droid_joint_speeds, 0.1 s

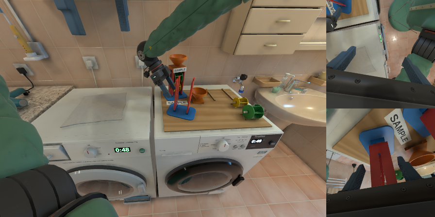R joints 135 -8 -122 95 -49 93 -14, 611 173 973, 0 -58 -82, 100 1 0, 76. L joints 140 59 -80 130 -34 109 -5, 346 234 1240, 0 0 -100, -100 -1 0, 110. Torso joints 471. Head 21 37. Camera 141 37 1243, 74 28 -62, 36 -93 0

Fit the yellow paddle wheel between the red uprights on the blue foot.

[0.19, 0.14, 0.18, -0.13, 0.07, 0.20, -0.23, 0.34, 0.00, -0.01, 0.00, -0.01, 0.00, 0.00, 0.00, 0.00, -0.005, 0.00, 0.00]
